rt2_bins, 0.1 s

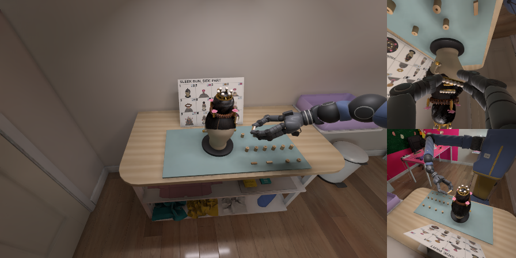R 713 -169 192, 8 85 -52, -99 11 2, 36, tips 0 -30 176, 15 20 176, -15 36 178. Base. Camera 137 9 660, 74 15 -66, 20 -98 -1

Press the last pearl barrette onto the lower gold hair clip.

0 131 134 131 138 118 133 219 128 128 128 128 128 128 128 128 128 128 128 128
